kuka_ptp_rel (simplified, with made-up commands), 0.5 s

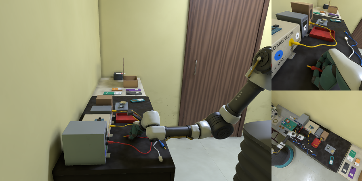R joints 13 18 77 -25 -73 114, 493 -483 0, 47 -9 -88, -20 -98 0, 0, tips 18 35 106, 19 55 107, 7 44 64, -10 41 57, -22 41 52. Torso joints 456. Base. Camera 624 378 538, -18 -94 -30, -98 18 1

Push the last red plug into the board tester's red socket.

PTP_REL {A1 7.62, A2 -3.51, A3 -0.29, A4 -2.13, A5 -6.92, A6 -9.28}
SET_thumb({thumb_x -0.5, thumb_y -3.5, thumb_z 1.7})
SET_index({index_x -1.0, index_y 3.4, index_z 2.2})
SET_middle({middle_x 0.0, middle_y 0.5, middle_z 1.2})
SET_ring({ring_x -0.9, ring_y 1.5, ring_z 0.9})
SET_little({little_x 0.4, little_y 0.7, little_z 0.4})
